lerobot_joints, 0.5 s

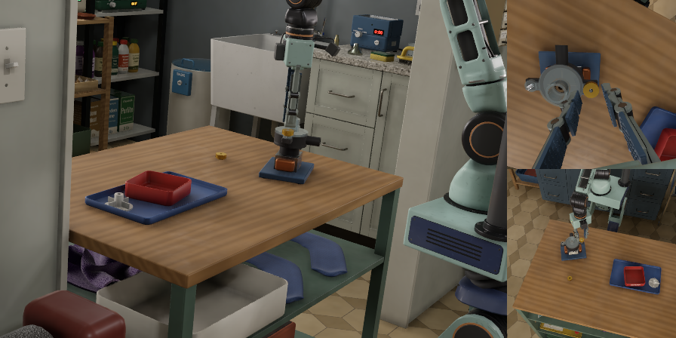R joints -17 18 -12 96 4 65 -42, 504 65 1037, 1 0 -100, -73 69 0, 36. Torso joints 324. Base. Camera -704 1561 1469, 63 -72 -28, -73 -67 10
{"j1.pos": -17.1, "j2.pos": 18.3, "j3.pos": -11.6, "j4.pos": 96.4, "j5.pos": 4.0, "j6.pos": 65.3, "j7.pos": -42.2, "grip.pos": 26, "t1.pos": 324.2, "forward.pos": 0.0, "left.pos": 0.0, "turn_left.pos": 0.0}

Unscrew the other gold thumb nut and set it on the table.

{"j1.pos": -23.2, "j2.pos": 18.9, "j3.pos": -19.2, "j4.pos": 96.3, "j5.pos": 6.7, "j6.pos": 65.7, "j7.pos": 6.9, "grip.pos": 26, "t1.pos": 324.1, "forward.pos": 0.0, "left.pos": -0.2, "turn_left.pos": 0.0}
